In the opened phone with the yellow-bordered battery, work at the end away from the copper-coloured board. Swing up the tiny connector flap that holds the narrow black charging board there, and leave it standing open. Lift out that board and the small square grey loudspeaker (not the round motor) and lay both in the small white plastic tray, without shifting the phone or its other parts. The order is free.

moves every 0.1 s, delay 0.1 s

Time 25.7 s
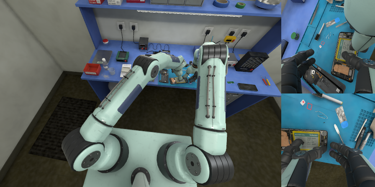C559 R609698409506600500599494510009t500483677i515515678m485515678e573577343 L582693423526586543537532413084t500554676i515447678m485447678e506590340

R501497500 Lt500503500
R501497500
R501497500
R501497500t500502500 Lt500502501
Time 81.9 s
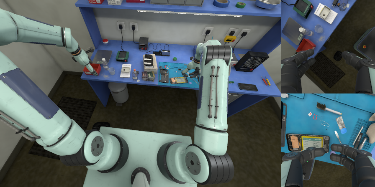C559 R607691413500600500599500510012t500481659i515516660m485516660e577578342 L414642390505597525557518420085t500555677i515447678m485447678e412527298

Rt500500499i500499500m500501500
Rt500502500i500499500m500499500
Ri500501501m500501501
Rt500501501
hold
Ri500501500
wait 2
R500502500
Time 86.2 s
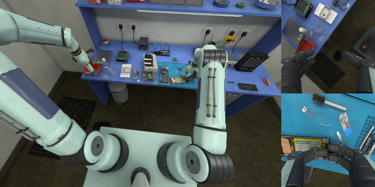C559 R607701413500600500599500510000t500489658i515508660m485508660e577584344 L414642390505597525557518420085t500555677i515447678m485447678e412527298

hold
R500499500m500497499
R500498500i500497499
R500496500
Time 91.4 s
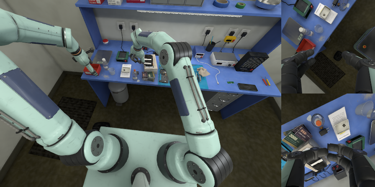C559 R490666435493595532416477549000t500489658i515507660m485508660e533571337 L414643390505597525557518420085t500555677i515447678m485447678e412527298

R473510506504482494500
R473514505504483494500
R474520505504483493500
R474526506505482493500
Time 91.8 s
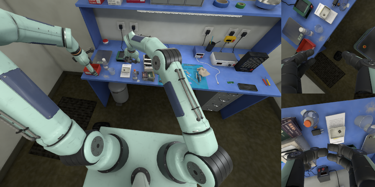C559 R478671437492593535404483524000t500489658i515507660m485508660e526579339 L414643390505597525557518420085t500555677i515447678m485447678e412527298

R473530506505482493500
R475531506504483494500
R480526505503487495500
R487518504503491496500
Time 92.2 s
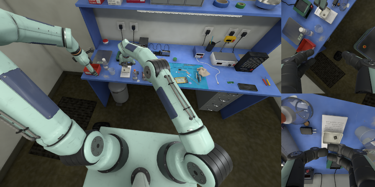C559 R468683440492592538400492498000t500489658i515508660m485508660e518594340 L414643390505597525557518420085t500555677i515447678m485447678e412527298

R493508502502495498500
R498502501501498500500
hold
hold
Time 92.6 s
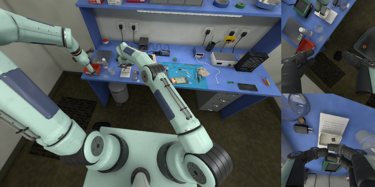C559 R465687441492592539400495492000t500489658i515507660m485508660e515601340 L414643390505597525557518420085t500555677i515447678m485447678e412527298

hold
R500508500
R499516501
R499521502
R499517502
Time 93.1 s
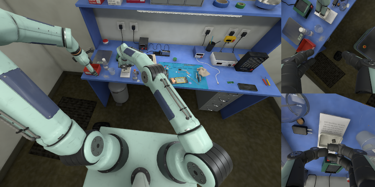C559 R465690441492592539400495492000t500489658i515507660m485508660e515604340 L414643390505597525557518420085t500555677i515447678m485447678e412527298

R499513501
R500509500
hold
hold
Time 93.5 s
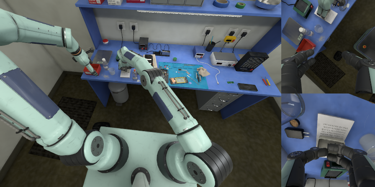C559 R465696441492592539400495492000t500489658i515507660m485508660e514610340 L414643390505597525557518420085t500555677i515447678m485447678e412527298

hold
R500500500
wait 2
R500501500
hold
R500502500
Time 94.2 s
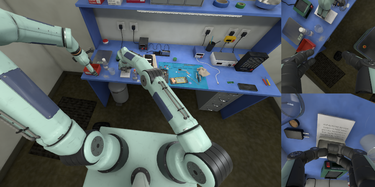C559 R465697441492592539400495492000t500489658i515507660m485508660e514610340 L414643390505597525557518420085t500555677i515447678m485447678e412527298

hold
R500502500
hold
R500501500
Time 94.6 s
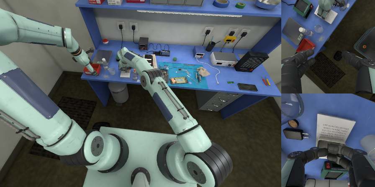C559 R465697441492592539400495492000t500489658i515508660m485508660e514611340 L414643390505597525557518420085t500555677i515447678m485447678e412527298

R500501500
R500502500
hold
hold
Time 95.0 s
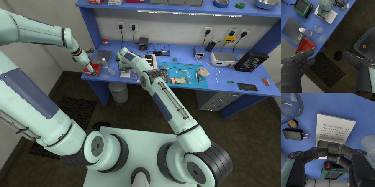C559 R465697441492592539400495492000t500489658i515508660m485508661e514611340 L414643390505597525557518420085t500555677i515447678m485447678e412527298

R501500500
Rt500502499
R500500500t500501500i500499500m500499500
Rt500499500i500501500m500501500
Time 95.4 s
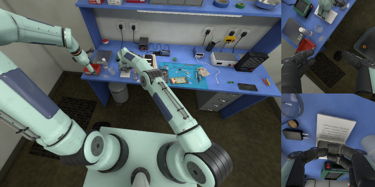C559 R465697441492592539400495492000t500489658i515507660m485508660e514611340 L414643390505597525557518420085t500555677i515447678m485447678e412527298

hold
Rt500498500i500502500m500502500
Rt500496500i500505500m500505500
Rt500498500
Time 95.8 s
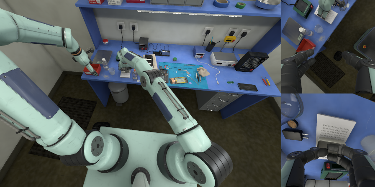C559 R465698441492592539400495492000t500488659i515508660m485508661e514611340 L414643390505597525557518420085t500555677i515447678m485447678e412527298

hold
hold
hold
R501499500
R502499500
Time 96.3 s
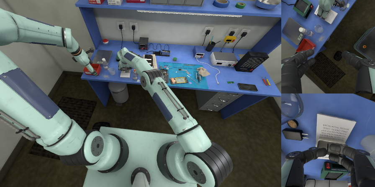C559 R465697441492592539400495492004t500486659i515513660m485513661e514611340 L414643390505597525557518420085t500555677i515447678m485447678e412527298

R504500500
R504500500
R505500500
R505499500
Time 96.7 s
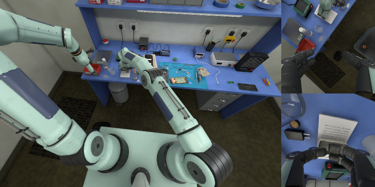C559 R466697441492592539400495492004t500486659i515513660m485513661e515609340 L414643390505597525557518420085t500555677i515447678m485447678e412527298

R505498500
R503497501
R502496500
R501493500
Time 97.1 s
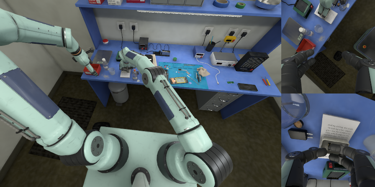C559 R468697442492592539400495492004t500486659i515513660m485513661e516607341 L414643390505597525557518420085t500555677i515447678m485447678e412527298

R501489500t500499500i500501500m500501500
R500485499t500497500i500503500m500503500
R499481498
R499481497
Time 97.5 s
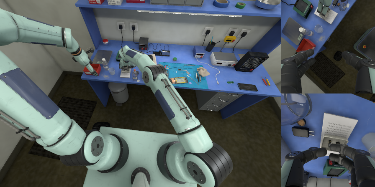C559 R468692441492592539400495492007t500484659i515514660m485514661e517602341 L414643390505597525557518420085t500555677i515447678m485447678e412527298

R499483497
R500490498
R500495499
hold
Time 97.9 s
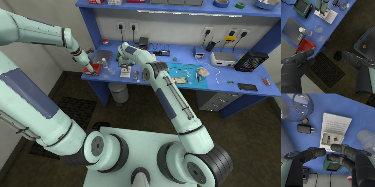C559 R468686441492591540400495492010t500483659i515516661m485516661e517597340 L414643390505597525557518420085t500555677i515447678m485447678e412527298

hold
R507487499499500500500
R516474497498500500500
R525462496497500500500
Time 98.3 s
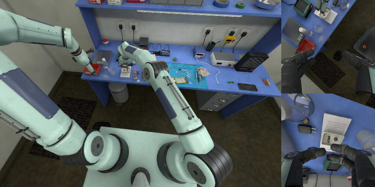C559 R469684440492592539400495492010t500483659i515516661m485516661e518596340 L414643390505597525557518420085t500555677i515447678m485447678e412527298

R531462493497500499500
R537469493496500499500
R541481492495500500500
R545489491495500500500
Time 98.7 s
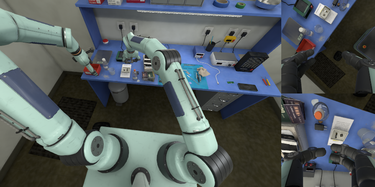C559 R483669438493594535400495492010t500483659i515516661m485516661e531576339 L414643390505597525557518420085t500555677i515447678m485447678e412527298

R548492491495500500500
R550493490495500501500
R553494489495499501500
R555495489495499500500
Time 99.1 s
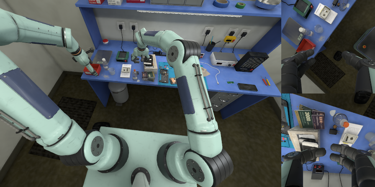C559 R500666434492595529400494492010t500483659i515516661m485516661e543569338 L414643390505597525557518420085t500555677i515447678m485447678e412527298

R556495489495499500500
R555497489494499500500
R555498490494499501500
R553499491495500501500
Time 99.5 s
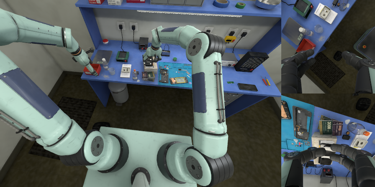C559 R526664429491597522401493491010t500483659i515516661m485516661e563562336 L414643390505597525557518420085t500555677i515447678m485447678e412527298

R553500491495500500500
R553502491495499500500
R554506492495499501500
R555509492495500501500
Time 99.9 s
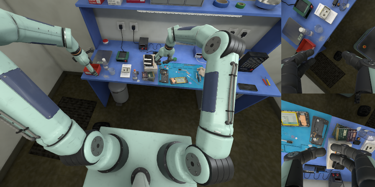C559 R549664425490598515401491490010t500483659i515516661m485516661e577562334 L414643390505597525557518420085t500555677i515447678m485447678e412527298

R556512492494500501500
R555516493495499501500
R554519493495499501500
R552521493495499500500
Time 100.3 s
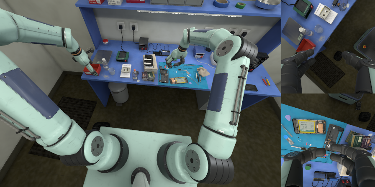C559 R572670422488599508401488490010t500483659i515516661m485516661e588568335 L414643390505597525557518420085t500555677i515447678m485447678e412527298

R548522493495499500500
R544525493495499500500
R540527494496500501500
R535532494497500502500
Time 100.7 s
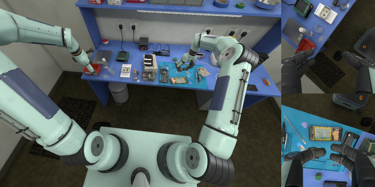C559 R592680419487599500401487490010t500483659i515516661m485516661e596579337 L414643390505597525557518420085t500555677i515447678m485447678e412527298

R529536495498500502500
R521533496499500502500
R513526497
R506514499
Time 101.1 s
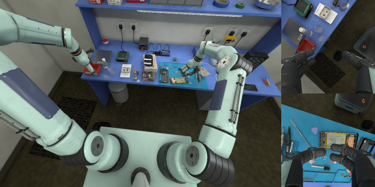C559 R602692417484599497402483490010t500483659i515516661m485516661e601589338 L414643390505597525557518420085t500555677i515447678m485447678e412527298

hold
hold
R499499500500500500500
hold
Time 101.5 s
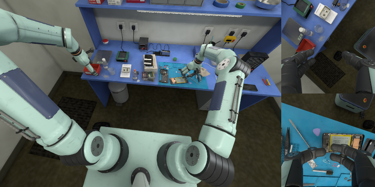C559 R603696417483599498402483490010t500483659i515516661m485516661e602591338 L414643390505597525557518420085t500555677i515447678m485447678e412527298

R500500500
hold
R501503500
R502508499501499501500
R502512499
R501512499
